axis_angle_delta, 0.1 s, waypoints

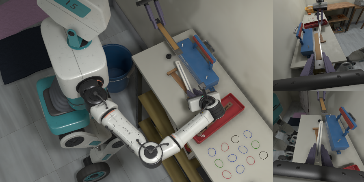R 469 -279 82, 4 70 -71, 100 -6 0, 18. L 468 88 127, 10 -76 -64, -99 -13 0, 32. Base. Camera -54 -969 1620, 17 45 -88, 93 -37 -1

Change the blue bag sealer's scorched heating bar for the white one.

right position: 3.7 3.6 2.6; rotation: 0.06 0.01 1.00 9.8; gripper: 0.0
left position: 0.0 0.0 0.0; rotation: 0.42 -0.88 0.24 0.5; gripper: 0.0
base: 0.0 0.0 0.0
